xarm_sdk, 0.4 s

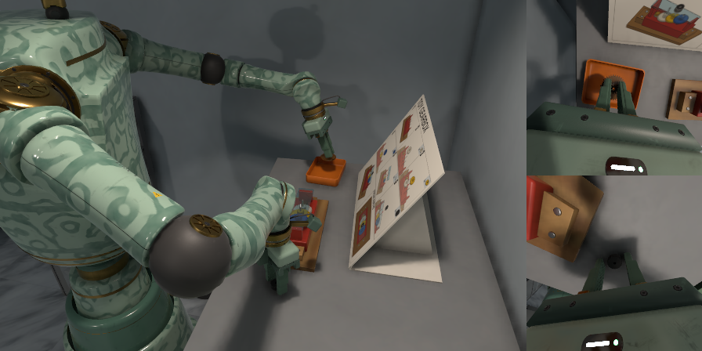R 415 -192 17, 0 0 -100, 38 -92 0, 36. L 647 239 81, 32 -17 -93, -51 -86 -1, 12. Base. Camera 349 -767 623, 8 86 -51, 99 -12 -6
right.set_servo_cartesian([414.9, -191.6, 17.3, 179.9, 0.3, 22.4])
right.set_gripper_position(274)
left.set_servo_cartesian([647.1, 238.5, 80.9, -179.3, -21.2, -30.7])
left.set_gripper_position(95)
base.move(0.0, 0.0, 0.0)

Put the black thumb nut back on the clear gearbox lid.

right.set_servo_cartesian([415.2, -191.7, 18.0, 179.9, 0.3, 22.4])
right.set_gripper_position(0)
left.set_servo_cartesian([647.2, 238.6, 80.9, -179.3, -21.2, -30.7])
left.set_gripper_position(0)
base.move(0.1, -0.1, 0.0)
